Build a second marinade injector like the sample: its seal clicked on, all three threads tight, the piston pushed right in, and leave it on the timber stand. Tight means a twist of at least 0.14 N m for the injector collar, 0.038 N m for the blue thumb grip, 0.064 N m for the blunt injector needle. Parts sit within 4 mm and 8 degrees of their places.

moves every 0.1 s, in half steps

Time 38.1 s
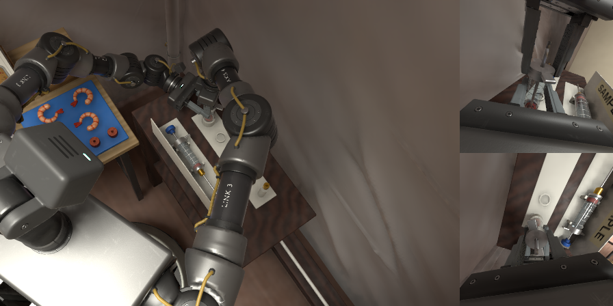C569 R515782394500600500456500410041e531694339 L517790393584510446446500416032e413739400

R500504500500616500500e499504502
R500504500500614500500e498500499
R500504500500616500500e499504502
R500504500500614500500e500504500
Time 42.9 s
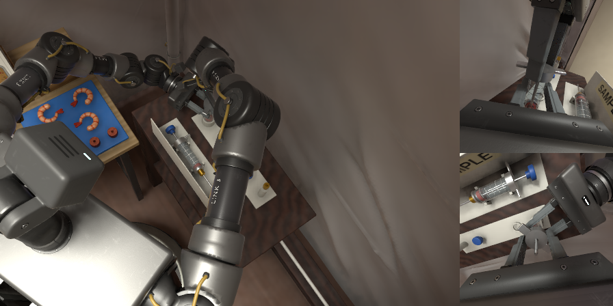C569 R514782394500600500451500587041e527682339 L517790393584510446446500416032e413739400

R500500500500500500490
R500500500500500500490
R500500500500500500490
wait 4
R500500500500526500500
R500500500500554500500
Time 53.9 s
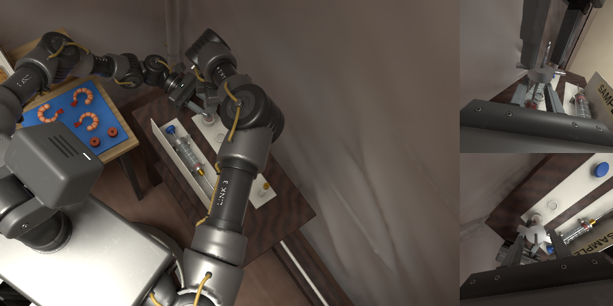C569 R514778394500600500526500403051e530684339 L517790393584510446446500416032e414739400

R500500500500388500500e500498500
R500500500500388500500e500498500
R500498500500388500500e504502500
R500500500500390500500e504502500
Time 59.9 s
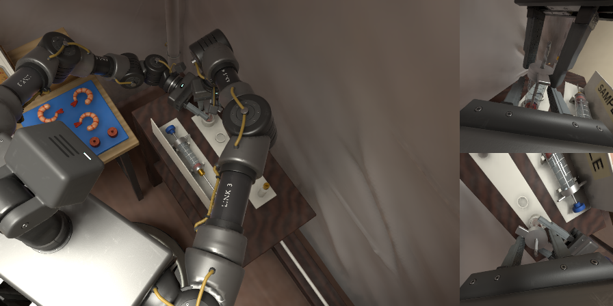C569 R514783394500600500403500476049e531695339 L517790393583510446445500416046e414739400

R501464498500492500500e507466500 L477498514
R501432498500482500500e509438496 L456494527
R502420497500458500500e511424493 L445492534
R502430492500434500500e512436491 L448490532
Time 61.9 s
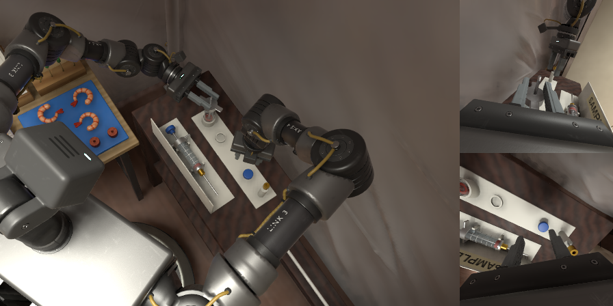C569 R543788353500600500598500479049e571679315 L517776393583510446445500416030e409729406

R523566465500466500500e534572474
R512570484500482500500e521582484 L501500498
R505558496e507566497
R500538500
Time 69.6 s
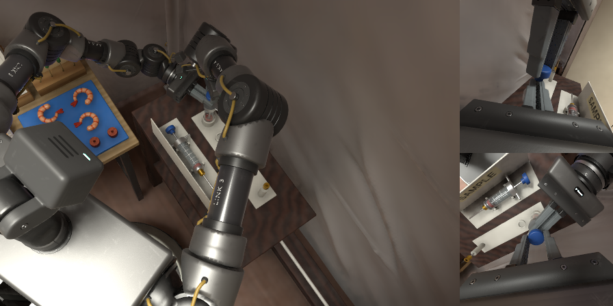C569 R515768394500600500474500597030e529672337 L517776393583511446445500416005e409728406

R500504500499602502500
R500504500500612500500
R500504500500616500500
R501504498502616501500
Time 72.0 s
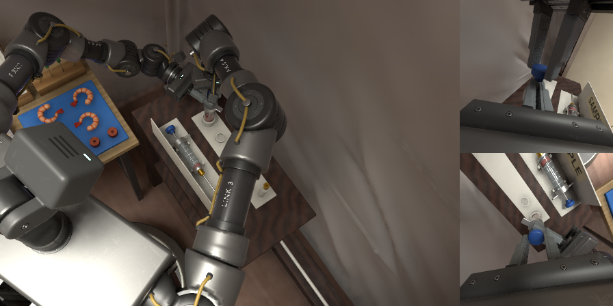C569 R514768394500600500400500491030e532681338 L517776393583510446445500416005e409729406

R500504500500610500500
R500504500500594500500
R503504499500570500515
R503504499502540501510
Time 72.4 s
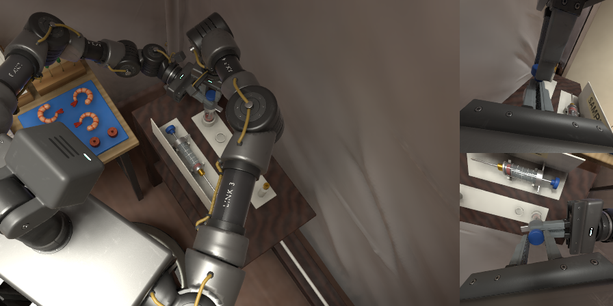C569 R514768395501600500412501548031e532684338 L517776393583510446445500416005e409729406

hold
R500502500
R500498500500498500500
R500498500500478500500
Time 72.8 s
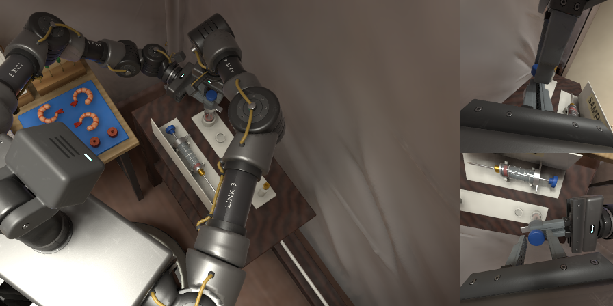C569 R515769395500600501413500549040e533685338 L517776393583510446445500416005e409729406

R500500500500450500500
R501500498500422500500e496478500
R498500499500400500500
R498500499500390500500
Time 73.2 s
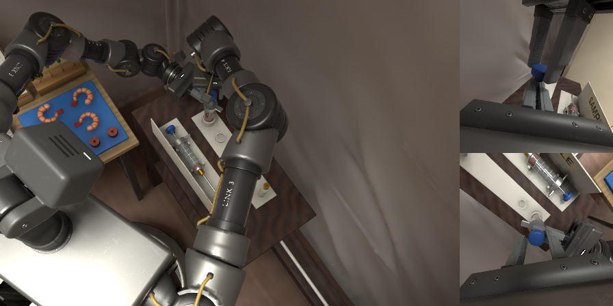C569 R514769394500600500401500489040e532681338 L517776393583510446445500416005e409728406

R498500499498388499500
R500500500498390499500
R500500500500390500500
R501500498500388500500
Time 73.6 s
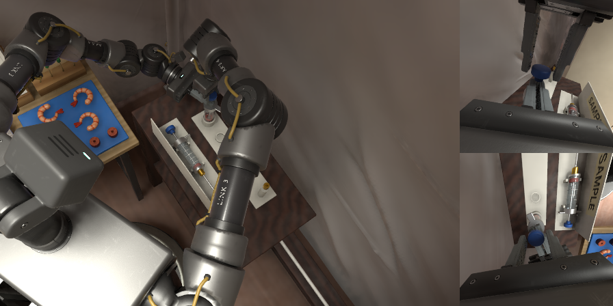C569 R514769394500600500439500421040e530677338 L517776393583510446445500416005e409729406

R503498499500388500500e501494498
R501500498500388500500
R500500500500388500500e503502499
R500500500500390500500e503504499
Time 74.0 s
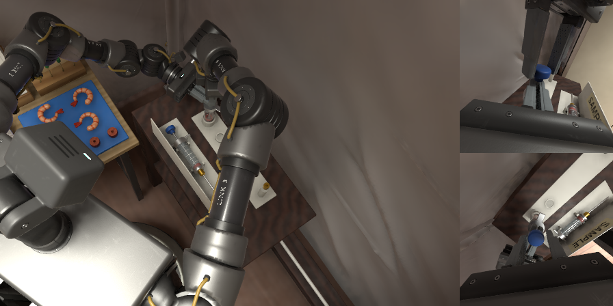C569 R514769394500600500517500401040e530675338 L517776393583510446445500416005e409729406

R500500500500390500500e503504499
R500500500500388500500e500500500
R500498500500386500500e500498500
R500500500500388500500e500498500
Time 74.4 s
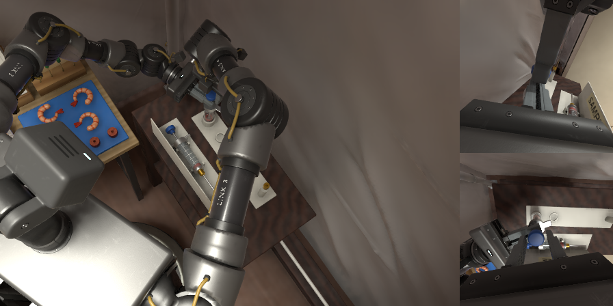C569 R515769394500600500584500445040e530676338 L517776393583510446445500416005e409729406

R500500500500388500500e500500500
R500500500500390500500e503502499
R500500500500388500500e500500500
R500500500500388500500e501496498
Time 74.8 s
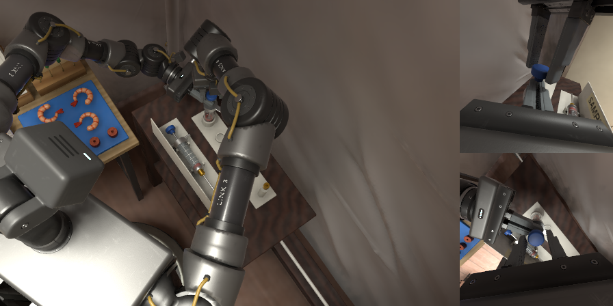C569 R515769394500600500597500523040e530676338 L517776393583510446445500416005e409729406

R500500500500388500500e500500500
R500498500500388500500e500500500
R501500498500390500500e500498500
R501500498500388500500e500498500
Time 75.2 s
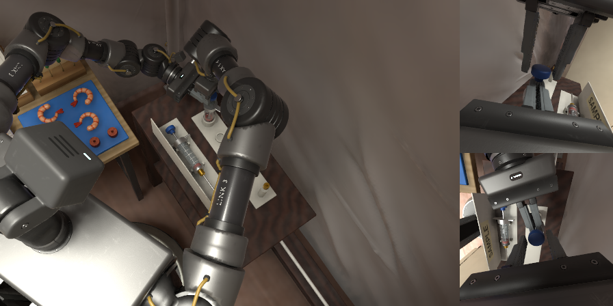C569 R515769394500600500550500587040e530675338 L517776393583510446445500416005e409729406

R500500500500388500500e500500500
R500498500500388500500e497498501
R500500500500392500500
R500500500500410500500
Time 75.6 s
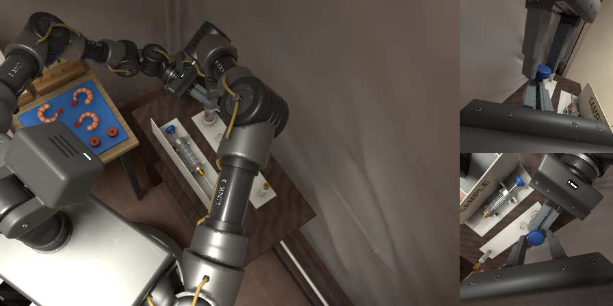C569 R515769395500600500473500596040e530674338 L517776393583510446445500416005e409729406

R498500499500432500500
R500500500500462500500
hold
hold
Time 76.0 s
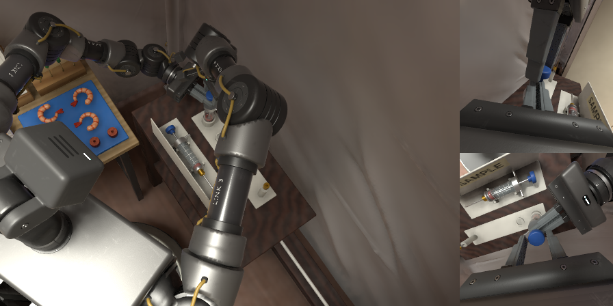C569 R515769394500600500451500587040e528672338 L517776393583510446445500416005e409729406

R500500500500500500460
hold
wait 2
R501498498
R501494498
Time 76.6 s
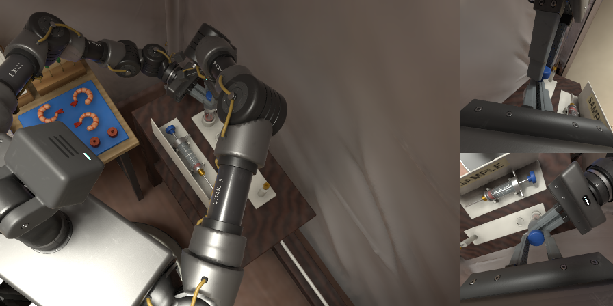C569 R515769394500600500451500587030e528672338 L517776393583510446445500416005e409729406

R500492500
hold
R498494499
hold
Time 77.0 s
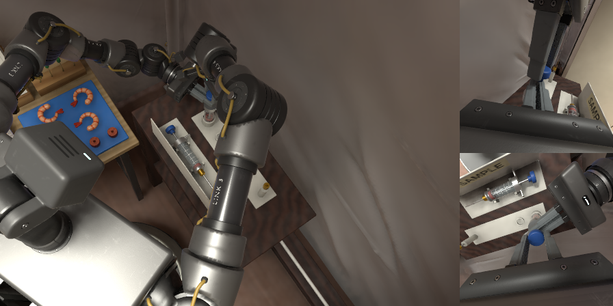C569 R515768394501600500451500587030e528671337 L517776393583510446445500416005e409728406

hold
R500496500500524500500
R500498500500552500500
R500500500501580503500
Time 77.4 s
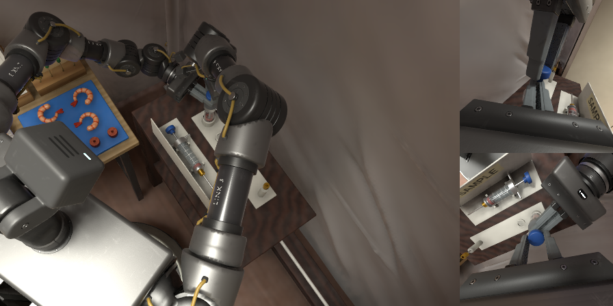C569 R515769394501600500468500595030e529673338 L517776393583510446445500416005e409729406

R500500500502600501500
R501500498500610500500
R500500500500612500500
R498500499500612500500
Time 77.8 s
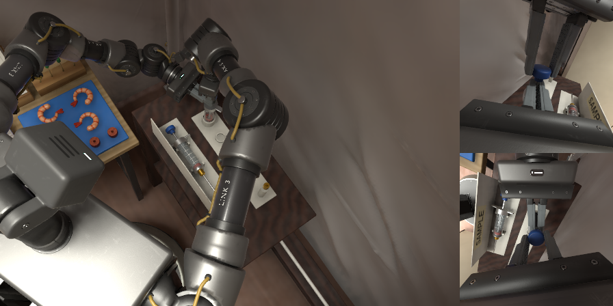C569 R515769394500600500543500590030e531678338 L517776393583510446445500416005e409729406

R500500500500610500500
R500500500500612500500e507516500
R501500498500612500500e505504499
R500500500500612500500e503500499
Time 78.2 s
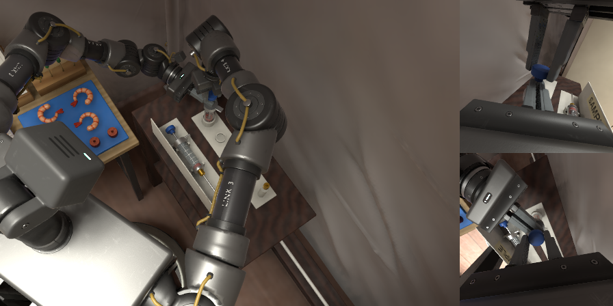C569 R515769394500600500595500531030e532682338 L517776393583511446446500416005e409729406

R500500500500612500500e500500500
R500500500500612500500e500500500
R500498500500612500500e500500500
R500500500500612500500e500500500
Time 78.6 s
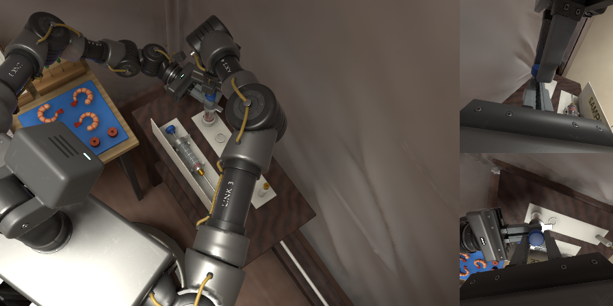C569 R515769394500600500587500451030e532682338 L517776393583511446446500416005e409728406

R500500500500610500500e500500500
R500500500500612500500e500498500
R500500500500612500500e500498500
R500500500500612500500e503500499
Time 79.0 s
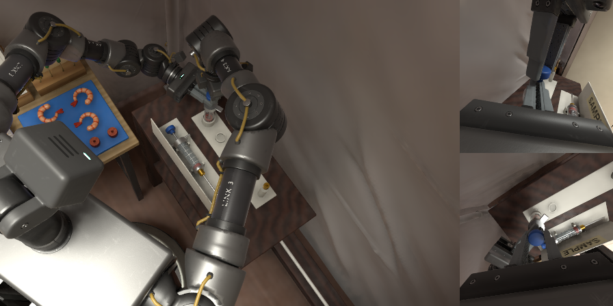C569 R514769394500600500524500403030e532682338 L517776393583511446445500416005e409728406

R500500500500612500500e503502499
R500500500500612500500e500500500
R500500500500612500500e500500500
R501500498500612500500e500500500
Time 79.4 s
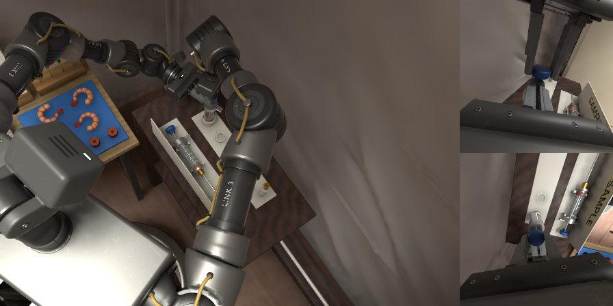C569 R514769394500600500446500416030e532682338 L517776393583510446445500416005e409728406

R501500498500612500500e503502499
R501500498500610500500e500500500
R501500498500612500500e500500500
R500500500500614500500e500500500
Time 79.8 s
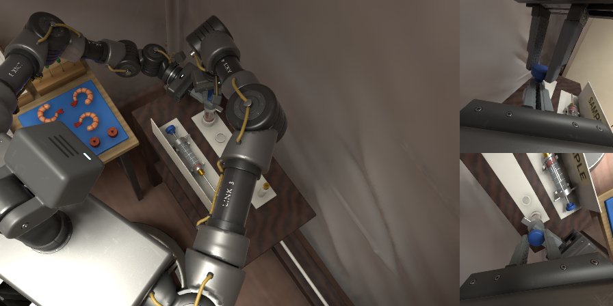C569 R514769394500600500402500482030e532682338 L517776393583511446445500416005e409728406

R500500500500608500500e500502500
R500500500500590500500
R500500500500566500514
R501500498500538500510
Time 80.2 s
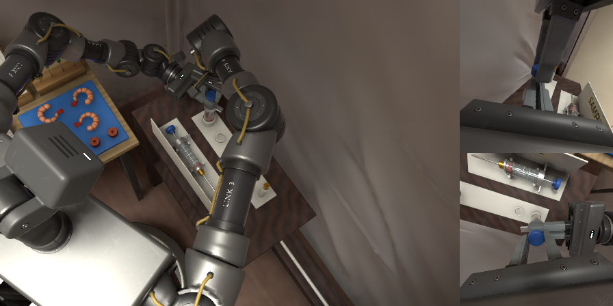C569 R514769395500600500411500546030e532684338 L517776393583510446445500416005e409729406

hold
hold
hold
hold
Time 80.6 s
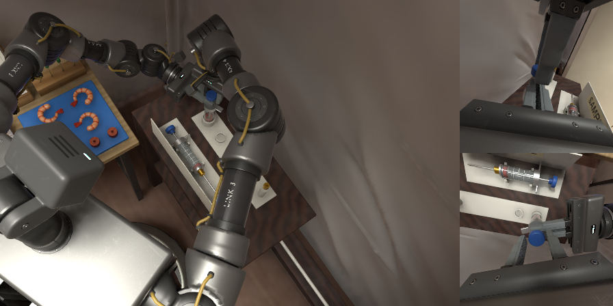C569 R515769394500600500414500551040e533684338 L517776393583510446445500416005e409729406

R500498500500496500500
R500498500500476500500
R500500500500450500500
R500500500500420500500
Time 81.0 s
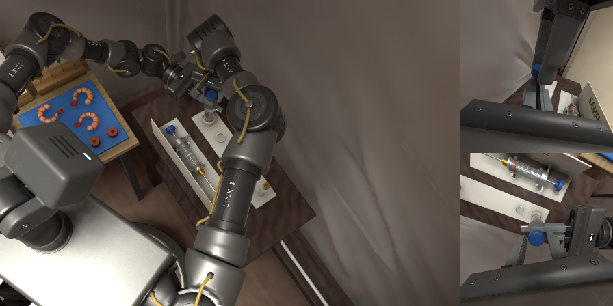C569 R515769394500600500404500528040e532683338 L517776393583510446445500416005e409729406

R500500500500398500500e494472499
R500498500500390500500
R498498499500388500500
R498500499500390500500
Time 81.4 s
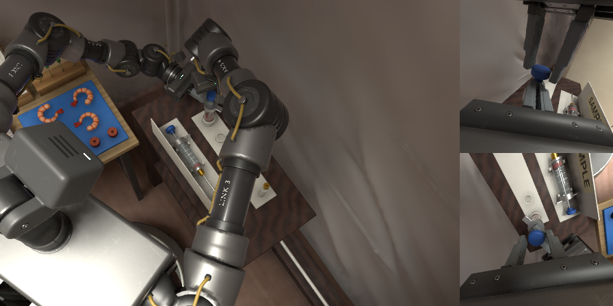C569 R514769394500600500413500451040e531678338 L517776393583510446445500416005e409729406

R500500500500390500500e493488500
R503500499500388500500e497496501
R501500498500388500500e500498500
R500500500500388500500e501496498
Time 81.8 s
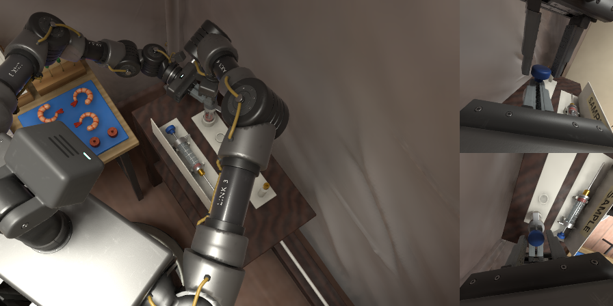C569 R514769394500600500476500403040e530676338 L517776393583510446445500416005e409729406

R500500500500390500500e500502500
R500500500500388500500e500500500
R500500500500390500500e500500500
R500500500501388498500e500500500
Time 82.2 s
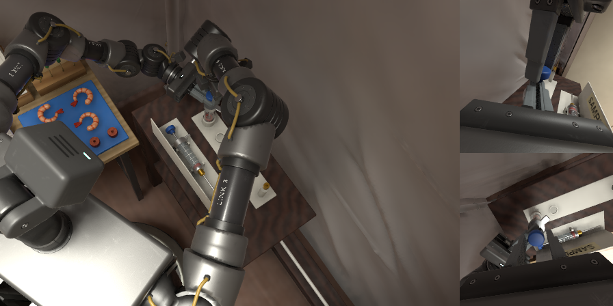C569 R515769394500600500555500416040e530676338 L517776393583510446445500416005e409729406

R500500500500390500500e500502500
R500498500500390500500e500498500
R500500500500388500500e500500500
R501500498500388500500e500500500
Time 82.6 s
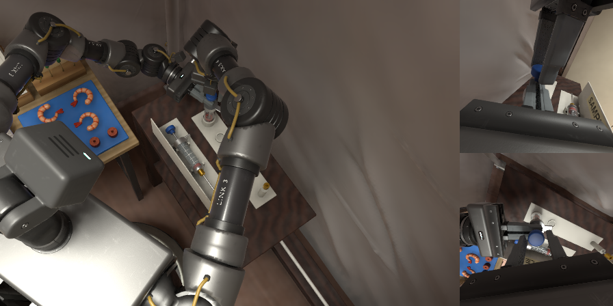C569 R515769394500600500598500482040e530676338 L517776393583510446445500416005e409729406

R501500498500388500500e500500500
R500498500500388500500e500498500
R500500500500388500500e500500500
R500500500500388500500e503502499
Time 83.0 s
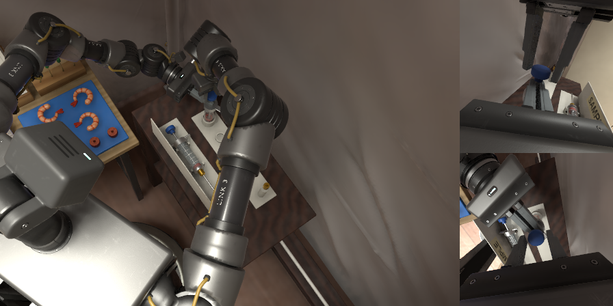C569 R515769394500600500580500560040e530675338 L517776393583510446445500416005e409729406

R500500500500388500500e503502499
R500498500500388500500e500498500
R500500500500388500500e500500500
R500500500500390500500e500500500
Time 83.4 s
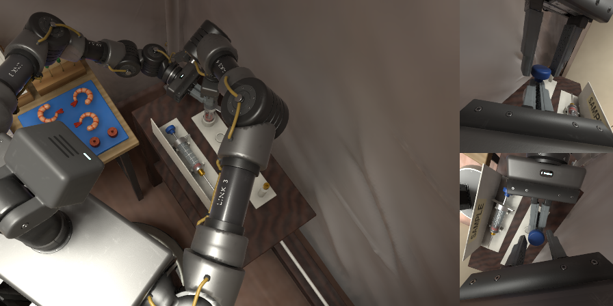C569 R515769394500600500511500599040e530676338 L517776393583510446445500416005e409729406

R500500500500392500500
R500500500500410500500
R500498500500432500460
R499500497500462500500
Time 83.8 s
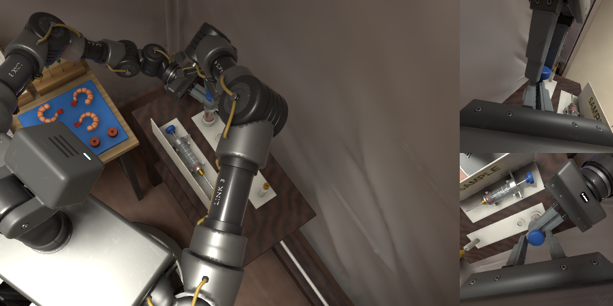C569 R515769394500600500453500588031e529673338 L517776393583510446445500416005e409729406

hold
hold
R500500500
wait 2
R500500500500524500500
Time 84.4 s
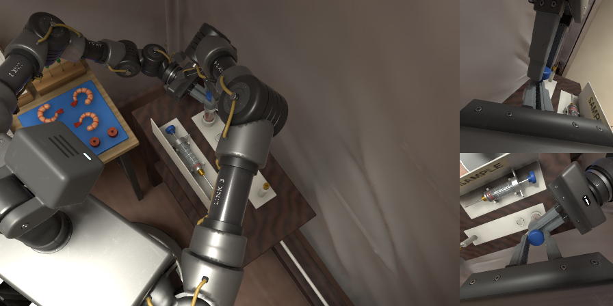C569 R515769394500600500451500587030e529672338 L517776393583510446445500416005e409729406

R500500500500552500500
R500500500500580500500
R500500500500600500500
R500500500500610500500
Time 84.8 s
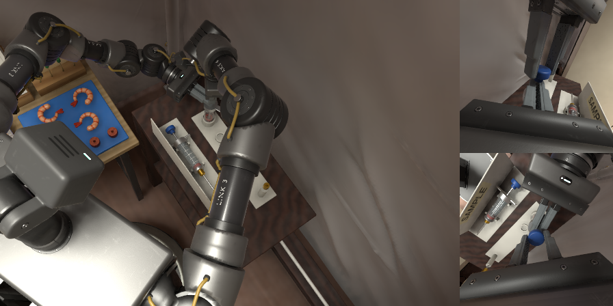C569 R514769394501600500503500600030e530676338 L517776393583510446445500416005e409729406

R500500500500612500500
R501500498500610500500
R501500498502612501500
R501500498502612501500e507514500
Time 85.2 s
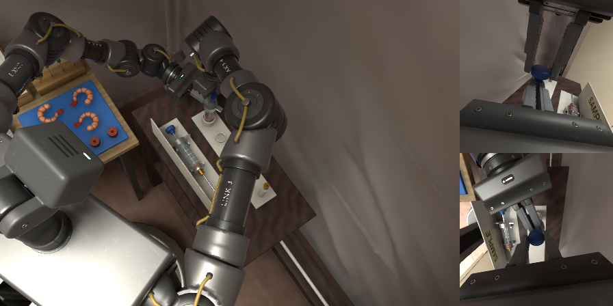C569 R515769394500600500575500566030e532682338 L517776393583510446445500416005e409729406

R500500500500612500500e500502500
R500500500500612500500e497498501
R500500500500612500500e497498501
R500500500500612500500e500500500
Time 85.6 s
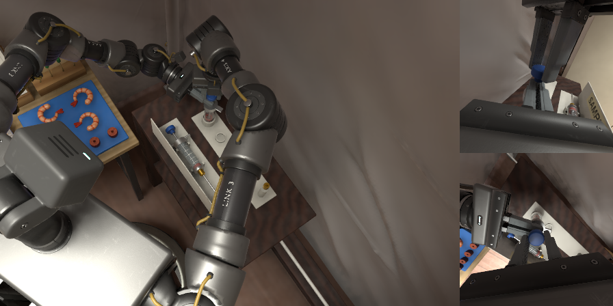C569 R514769394500600500600500491030e532682338 L517776393583510446445500416005e409728406

R500500500500612500500e500502500
R500500500500612500500e500500500
R500500500500612500500e500498500
R500500500500612500500e500500500
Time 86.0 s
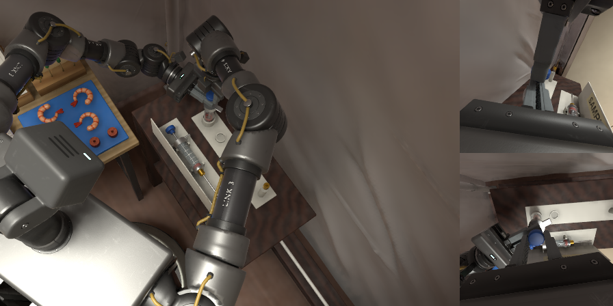C569 R514769394500600500561500421030e532682338 L517776393583511446445500416005e409728406

R500500500500612500500e500502500
R500500500500612500500e500500500
R501500498500612500500e500500500
R501500498500610500500e500500500
